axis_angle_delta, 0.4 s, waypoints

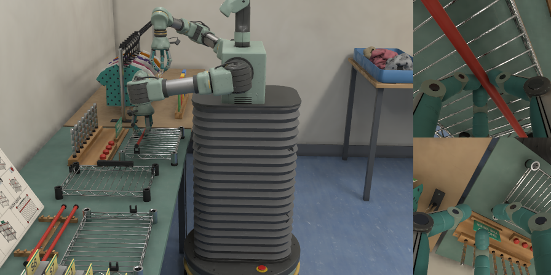R 401 -333 314, 0 0 -100, 0 100 0, 30, tips 0 -23 147, 20 12 147, -20 12 147. L 447 -41 80, 0 5 -100, 100 -1 0, 7, tips 0 16 147, 7 -7 144, -7 -7 144. Base. Camera 82 2046 850, 4 -94 -35, -100 -4 0

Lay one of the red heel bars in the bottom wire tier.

right position: 0.0 0.0 0.0; rotation: -0.96 0.19 0.20 0.1; gripper: 3.0; thumb: 0.0 -0.1 0.0; index: 0.0 0.0 0.0; middle: 0.0 0.0 0.0
left position: 0.0 0.2 -1.0; rotation: -1.00 -0.03 -0.07 2.3; gripper: 0.0; thumb: 0.0 -1.2 -0.5; index: -0.7 0.7 -0.5; middle: 0.7 0.7 -0.5
base: 0.0 0.0 0.0
